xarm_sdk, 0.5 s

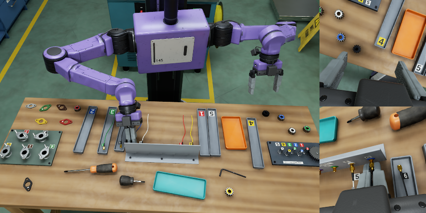R 533 -218 39, 65 3 -76, -16 -97 -17, 8. L 419 331 154, 37 0 -93, 0 -100 0, 94. Base. Camera 1093 -172 950, -62 7 -78, 12 99 0
right.set_servo_cartesian([532.7, -217.9, 39.4, -167.5, -39.1, -17.0])
right.set_gripper_position(68)
left.set_servo_cartesian([419.3, 330.6, 154.0, -180.0, -21.9, 0.1])
left.set_gripper_position(850)
base.move(0.0, 0.0, 0.0)

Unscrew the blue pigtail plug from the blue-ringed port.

right.set_servo_cartesian([534.6, -218.3, 39.3, -227.9, -29.4, 19.6])
right.set_gripper_position(0)
left.set_servo_cartesian([419.1, 330.6, 154.1, -180.0, -22.0, 0.0])
